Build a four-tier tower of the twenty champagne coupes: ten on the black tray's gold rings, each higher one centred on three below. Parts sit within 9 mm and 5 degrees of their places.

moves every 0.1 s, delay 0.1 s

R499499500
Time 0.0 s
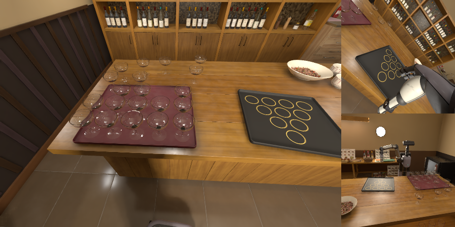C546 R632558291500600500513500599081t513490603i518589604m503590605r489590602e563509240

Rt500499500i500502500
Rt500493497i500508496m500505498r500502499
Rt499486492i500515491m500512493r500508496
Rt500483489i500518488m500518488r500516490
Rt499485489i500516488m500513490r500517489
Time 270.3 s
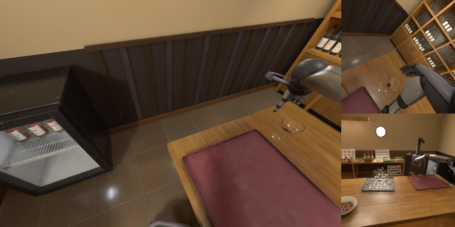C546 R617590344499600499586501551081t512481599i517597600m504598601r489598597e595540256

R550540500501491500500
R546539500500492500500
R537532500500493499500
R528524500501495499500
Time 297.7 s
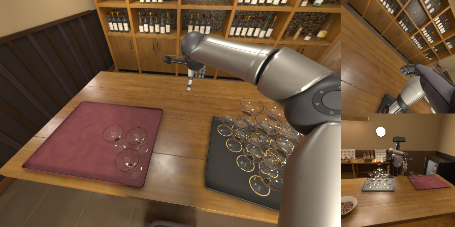C546 R523577366501600500540500592081t512481599i518597599m503598601r490598597e556531281

R439517493500474500500
R440518490500474501500
R440517487500473501500
R441517484500474501500e487511508
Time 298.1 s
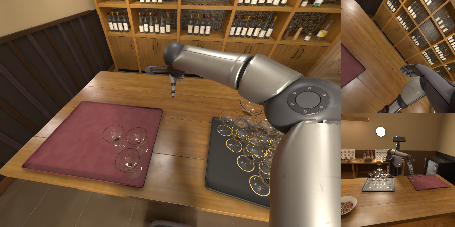C546 R504582365501600500513500599081t512481599i518597599m503598601r490598597e550534284

R441517482500474501500e486512509
R442517479500474501500e486512509
R443517477500474500500e485511508
R444517475500474500500
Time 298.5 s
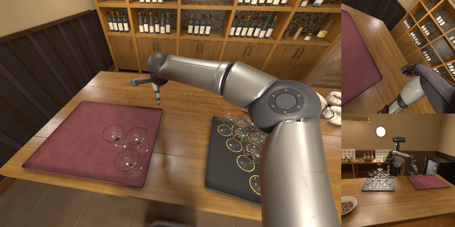C546 R483589359500600500481500598081t512481599i518597599m503598601r490598597e545538287

R445517472500474500500
R447517470500474501500
R448517468500473501500
R449518466500473501500
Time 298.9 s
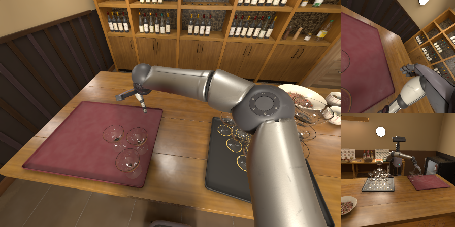C546 R468594352501600500457500590081t512481599i518597599m503598601r490598597e541541289

R450518465500474501500e483517507
R452519463500474501500e482518507
R454521462500474501500e482520507
R458524463500475500500e482521506
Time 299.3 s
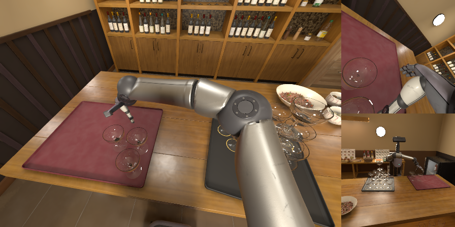C546 R453599341500600500433500574081t512481599i518597599m503598601r490598597e535545291

R464522467500478500500
R473518474500483500500
R483511483500489501500
hold
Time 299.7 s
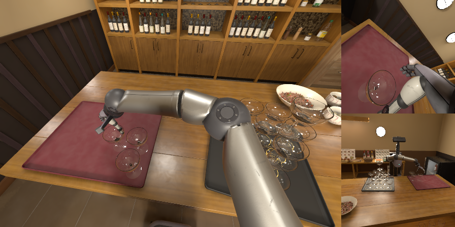C546 R441606331500600500417500555081t512481599i518597599m503598601r490598597e530551292

R497502496
hold
hold
hold
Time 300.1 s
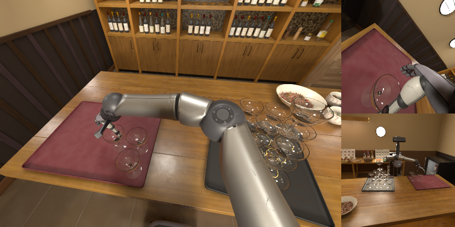C546 R439608329499600500414499551081t512481599i518597599m503598601r490598597e529552293

hold
hold
R501500500
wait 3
R500502499
R501506499
R501514499
R500520499
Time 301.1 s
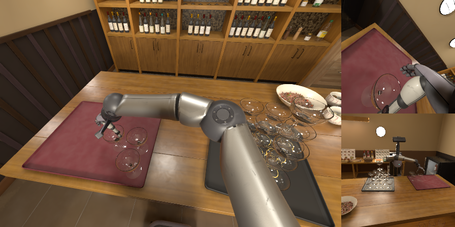C546 R439609329499600500414500551081t512481599i518597599m503598601r490598597e529553293

R500521499
R500518499
R500511499
hold
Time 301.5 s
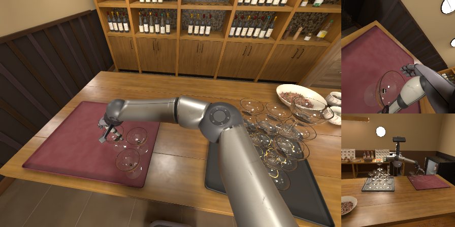C546 R439616329499600500414500551081t512481599i518597599m503598601r490598597e528555293

hold
hold
hold
Rt501503502i501497502m500495502r499495502
Rt501508503i501495502m500495501
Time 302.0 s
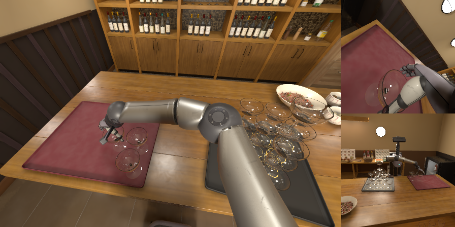C546 R439616329499600500414500551081t512481599i518597599m503598601r490598597e528555293

Rt498505502i501495502m500495501r499495502
Rt497510503i500495502m500495501r500495502
Rt496510503i500495502m500495501r500495502
Rt497510503i500495502m500495501r500495501
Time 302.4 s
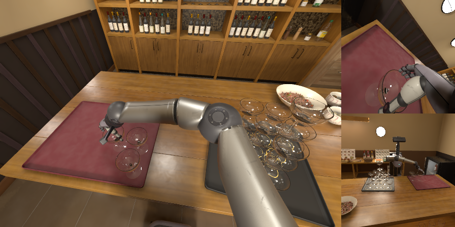C546 R439616329499600500414500551081t511489602i518591602m503591603r489592600e528555293

Rt496510502i500495501m500495500r500495501
Rt495511502i500495501m500495501r500495501
Rt496512502r500495501
Rt498512502r500495501
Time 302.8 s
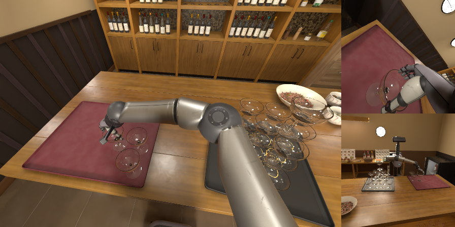C546 R439616329499600500414500551081t506492603i518588603m503590603r489587601e528555294

Rt500512502
Rt501511502
Rt502511503i499497501
hold
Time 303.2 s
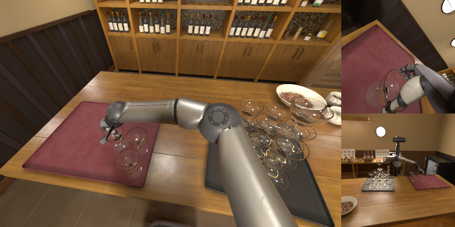C546 R439616329499600500414500551081t507492603i518588603m503589603r488586601e528555294

R499496499
R499489500
R500475500e503492498
R502457500500501500500e506485496
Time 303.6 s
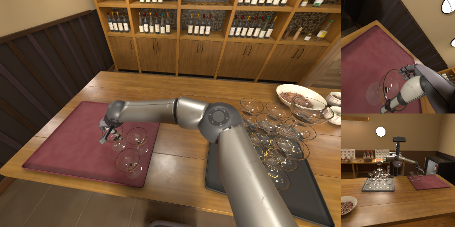C546 R439615329500600500414500551081t509491603i518588603m503590603r488586601e528555293

R505442499500502500500e508479494
R508432499500503500500e508474492
R511433499500504500500e510472490
R515442500500506500500e512474490
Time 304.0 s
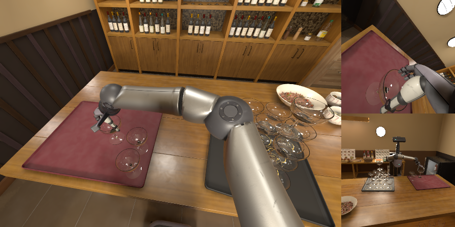C546 R441595329499600500416500554081t509491603i518588603m503590603r488586601e531547291

R525454501500510500500e520474490
R538467502500515500500e530473488
R550474502500520500500e539471486
R559479503500524500500e544472482
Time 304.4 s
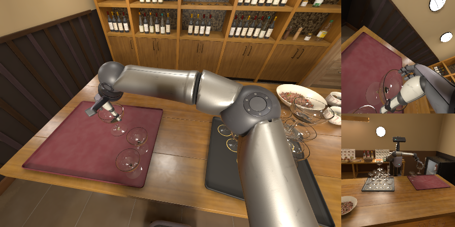C546 R449584330499600500422500562081t509491603i518588603m503590603r488586601e536541289

R563480503500525499500e544473479
R564481503500526499500e543476477
R564481503500526499500e541478476
R564481503500527500500e539481475
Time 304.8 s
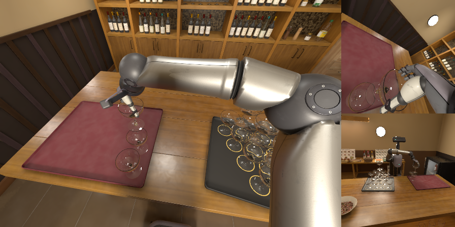C546 R468578331500600500441500581081t509491603i518588603m503590603r488586601e550532283

R564481504500527500500e536484474
R564481503500526500500e534487473
R564481503500526499500e531489474
R564481503500526499500e529491474
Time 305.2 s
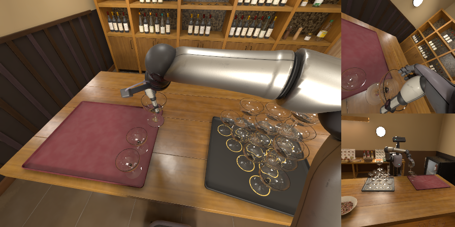C546 R488572332499600500467499594081t509491603i518588603m503590603r488586601e562526275

R563481504500526499500e527493475
R563481504500526500500e525495476
R563481504500526500500e523496477
R563481504500527500500e521497478
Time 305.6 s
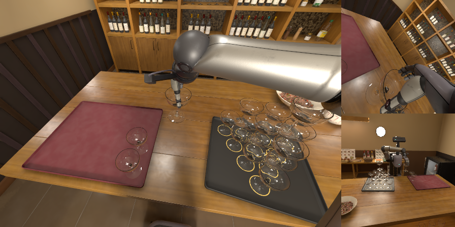C546 R509566334499600501495499600081t509491603i518588603m503590603r488586601e571524267

R563481504500527499500e519498480
R563481503500527499500e516500482
R563481503500526499500
R563481503499526499500
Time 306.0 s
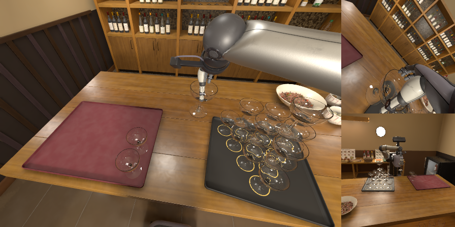C546 R529561335500600501524499597081t509491603i518588603m503590603r488586601e577524260

R564481504499526499500
R563481504500526499500
R563481504500526499500e508501492
R563481504500526500500e507502495
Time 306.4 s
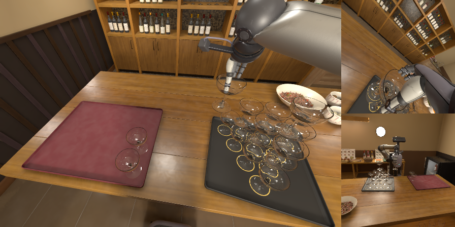C546 R549555337500600500550500587081t509491603i518588603m503590603r488586601e581523255

R563481504500527500500e505502498
R563482504500527500500e502501500
R562483503500527499500e499501503
R562485503500526499500e498502506
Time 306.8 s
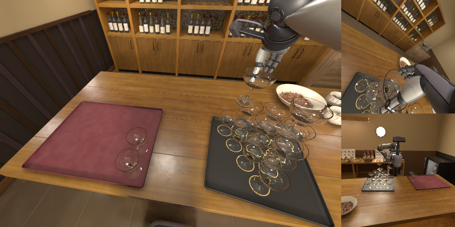C546 R569550338499600500573501569081t509491603i518588603m503590603r488586601e583524254

R556490503500523499500
R547496503500519499500
R532500502500514499500
R517501500
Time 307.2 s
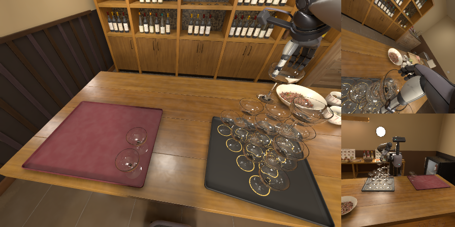C546 R587547339499600500587501549081t509491603i518588603m503590603r488586601e582525256

hold
hold
R499499499
hold
hold
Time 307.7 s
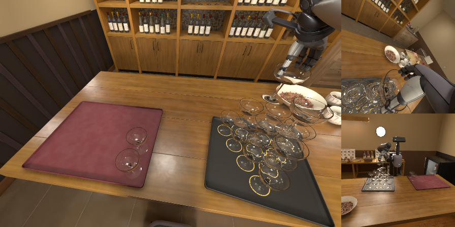C546 R590547339500600500590500544081t509491603i518588603m503590603r488586601e582525257

hold
R497498500
hold
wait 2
R498499499
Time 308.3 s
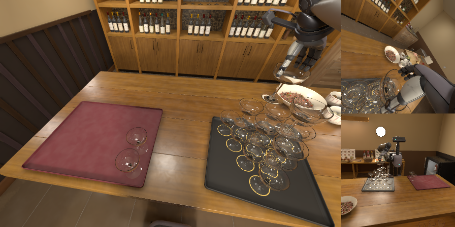C546 R590547339500600500590500544081t509491603i518588603m503590603r488586601e582525257

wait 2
R498506497500500499500
R497513496
R498520495
R499523494
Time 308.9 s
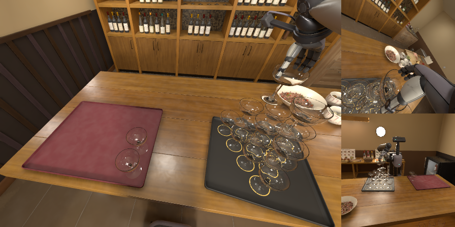C546 R590550339501600500590499544081t509491603i518588603m503590603r488586601e583526256

R500524493
R500523493e512508494
R499519494e511508496
R499515496
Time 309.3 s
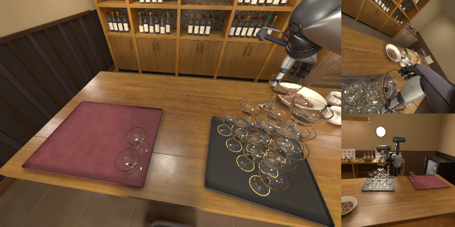C546 R590557337501600500590499545081t509491603i518588603m503590603r488586601e586527254

R499510497
R499506498
hold
hold
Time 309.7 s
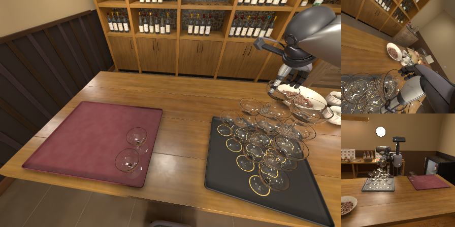C546 R590561336501600500590499545081t509491603i518588603m503590603r488586601e588529253

R499500499
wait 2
Rt499506501i500498500m500498500r500498500
Rt499500500i500499500m500500501r500500501
R499499500t500499499i500502500m500502499r500502500
R500498500t500497499i500503500m500503498r500503500
R500497500t500497498i500504500m500504497r500504500
R500494500t501492496i500508497m500509495r500511496
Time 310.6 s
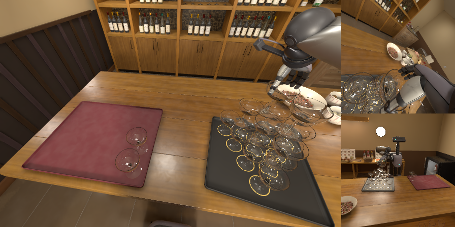C546 R590561336501600500590499544081t509489602i518591603m503592602r488589601e588529253

R498489500t500493496i500508495r501510496
R494483500t501495498i500505497m500504499r501507496
R485480499500498499500t502497499i500502498m500499502r501502499
R473481497500495499500t503499500i500499500
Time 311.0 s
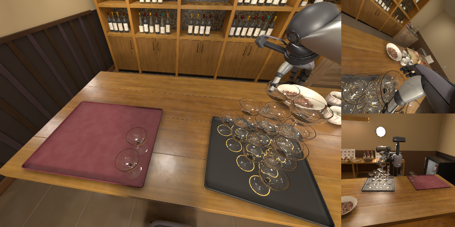C546 R590559337501600500590499544081t509482599i518598599m503600598r489598598e587528253

R456486496500489500500t501500500
R442492494500483500500t502500500e492492498
R432497494500478500500e493493499
R427502493500476500500e493494501
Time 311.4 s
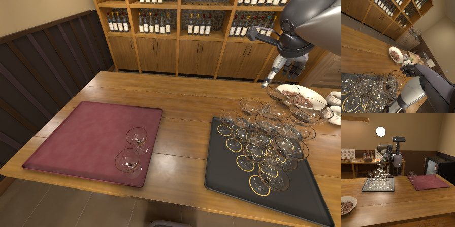C546 R577554336501600500584499555081t512482599i518597599m503597601r489598598e584524253

R427511493499475500500e493496503
R428521493499475500500e493498505
R430529493499474501500e494500508
R431533494500474501500e493500511
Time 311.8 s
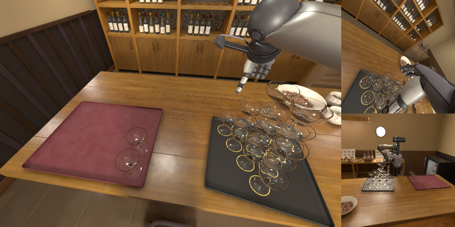C546 R557556334502600500568499573081t513481599i518597599m503597601r489598598e582523253

R432534494500474501500e491500514
R432535494500474501500e488500517
R432535493500474501500e485501520
R431536493500474501500e482502522
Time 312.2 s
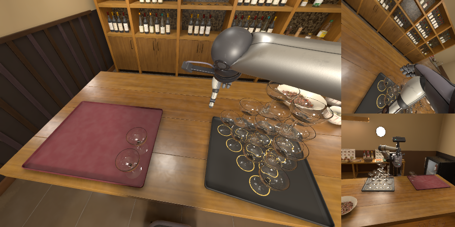C546 R534569332502600500542499591081t513481599i518597599m503597601r489598598e578523259

R432536493500474501500e479503524
R432536494500474501500e475504526
R432536494500474501500e473505528
R432536494500474501500e470507529
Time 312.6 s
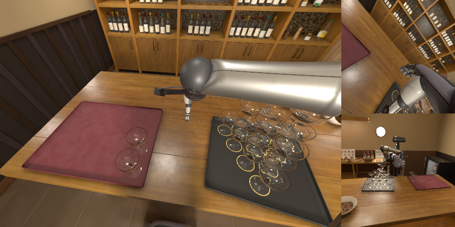C546 R515578330501600501519499598081t513481599i518597599m503597601r489598598e573524265

R432536493500474501500e467509530
R432536493500474500500e464512530
R432536493500474501500e462515530
R433536494500474501500e461518529
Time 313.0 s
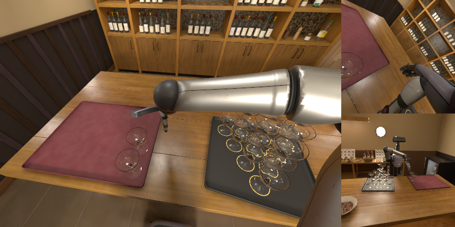C546 R494590328501600500491500600081t513481599i518597599m503597601r489598598e563526274

R435536495500475501500e461521528
R439536495500476501500e461523526
R449531495500480501500e467522521
R461524496500484501500
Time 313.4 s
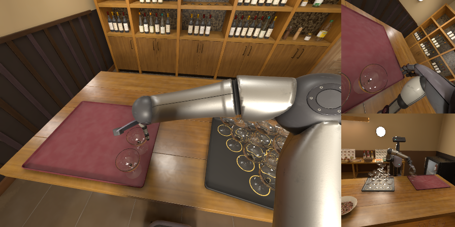C546 R474601327500600500464500593081t513481599i518597599m503597601r489598598e550532283

R477515498
R489507499
hold
hold
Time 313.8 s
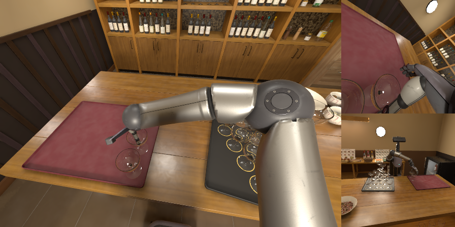C546 R464608326500600500451500587081t513481599i518597599m503597601r489598598e544537286

hold
hold
hold
R501500500
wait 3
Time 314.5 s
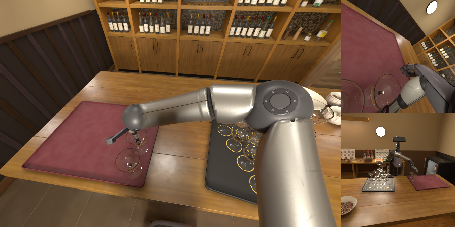C546 R464608326499600500451500587081t513481599i518597599m503597601r489598598e544537287

hold
R500503499
R500507499
R500514499
R500520499
R500521499
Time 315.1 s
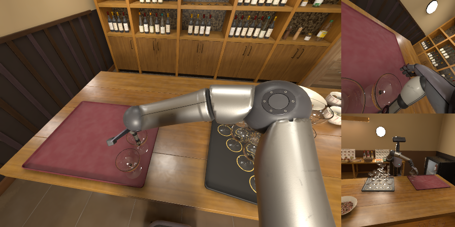C546 R464610326500600500451500587081t513481599i518597599m503597601r489598598e544537287

R499517499
R499511499
hold
hold
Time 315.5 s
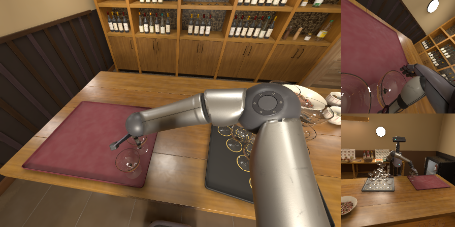C546 R464616326500600500451500587081t513481599i518597599m503597601r489598598e542539288

R500500500
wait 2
Rt502502501i500498501m500495501r500495502
Rt501508503i501495502r499495502
Rt498504502m500495501r499495502
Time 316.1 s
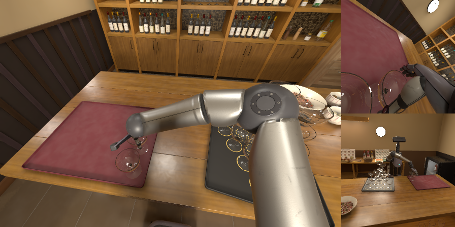C546 R464616326500600500451500587081t513482599i518597599m503597601r489598598e542539288

Rt496508503i500495502m500495501r500495502
Rt495510503i500495502m500495501r500495502
Rt497510503i500495502m500495501r500495502
Rt496510503i500495502m500495501r500495501
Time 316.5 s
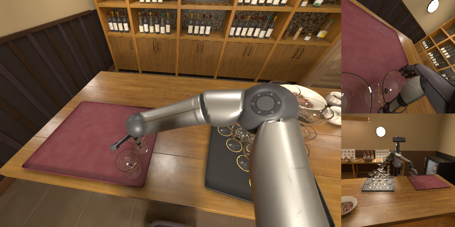C546 R464616326499600500451500587081t510491603i518590602m503589602r489590601e542539288

Rt496510502i500495501r500495501
Rt497511502i499495501r500495501
Rt498513502i499495501r501495501
Rt500513502i499495501m500495500r501495501
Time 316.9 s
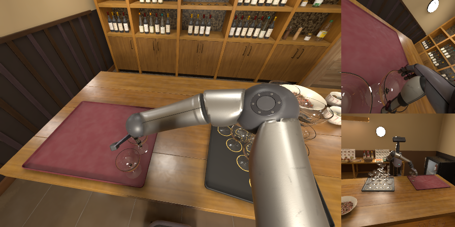C546 R464616326500600500451500587081t506491603i519587603m503589603r488587602e542539288

Rt501513503
Rt502512503i499495501
hold
R500496500
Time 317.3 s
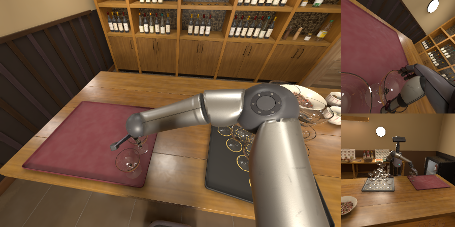C546 R464616326500600500451500587081t508491603i518586603m503589602r489586602e542539288

R500488500
R505478502500501500500e509492495
R513467504500504500500e516488492
R525460508500508500500e524484488
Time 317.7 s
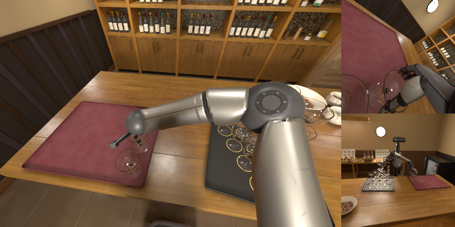C546 R466611326500600500452500588081t508491603i518586603m503589602r489586602e544537287

R539455512500513500500e531482484
R549453515500517500500e536481480
R555451516500519499500e538482478
R558451516500520499500
